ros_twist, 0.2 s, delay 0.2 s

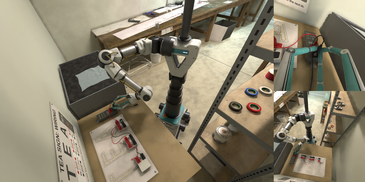R 482 -348 66, 54 -75 -38, -83 -56 -5, 6, tips 0 -14 199, 5 6 197, -4 6 197. Base. Camera 860 178 835, -56 -42 -72, -50 86 -11

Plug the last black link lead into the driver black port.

twist: {linear: {x: 0.000, y: 0.000, z: 0.000}, angular: {x: 0.00, y: 0.00, z: 0.00}}
gripper: {position: 0.000}
thumb: {thumb_x: 0.000, thumb_y: 0.000, thumb_z: 0.000}
index: {index_x: 0.000, index_y: 0.000, index_z: 0.000}
middle: {middle_x: 0.000, middle_y: 0.000, middle_z: 0.000}
cmd_vel: {linear: {x: 0.000, y: 0.000}, angular: {z: 0.00}}
